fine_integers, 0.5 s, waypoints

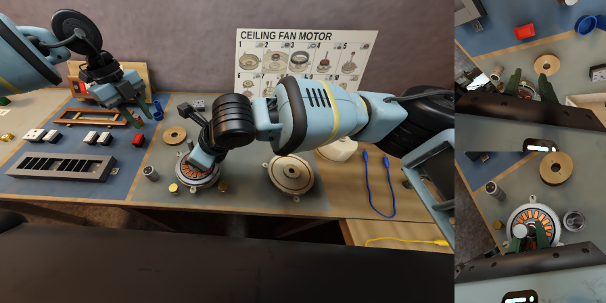R 418 109 892, 16 49 -86, 95 -31 0, 21. L 515 276 936, -12 -22 -97, 88 -47 0, 36. Base. Camera 200 4 1252, 57 4 -82, 6 -100 0
41843,10864,89176,-22301,-16191,-6222,2091,51499,27640,93586,25718,15435,-3256,3608,0,0,0

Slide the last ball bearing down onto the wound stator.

41846,10847,88374,-22394,-16215,-6056,2091,51611,27701,93525,25714,15432,-3272,3608,0,16,2
